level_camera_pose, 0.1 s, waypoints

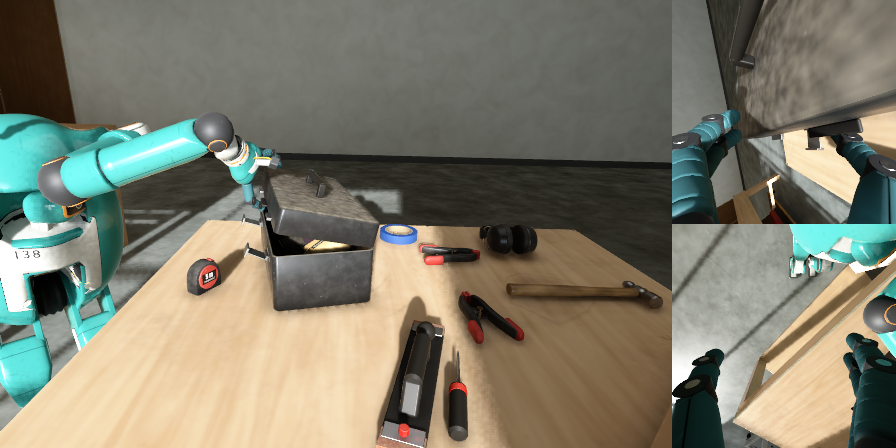R -682 14 586, 0 100 0, 72 0 70, 126, tips 0 -75 146, 12 74 147, -12 74 147. L -158 229 942, 28 59 76, -21 81 -55, 95, tips 0 58 145, 12 -54 147, -12 -54 147. Camera 1332, 1 33 95, 100 -2 0
R330503397500600500572500570126t500500500i500500500m500500500 L461557486528559576479581445095t500500500i500500500m500500500

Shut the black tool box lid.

R330504397500600500572500570126 L458564486520561577484579441096i500498500m500498500
